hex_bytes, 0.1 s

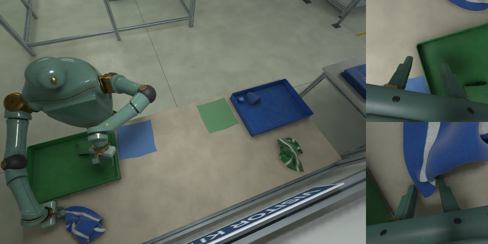R -637 1082 -34, 0 100 0, 30 0 -95, 37. L -363 878 204, -8 93 -37, -98 -1 18, 50. Base. Camera 1094, 4 89 46, 100 -4 0

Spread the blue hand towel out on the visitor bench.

7FF7FC800800800800A938008008008008008008C2800800800
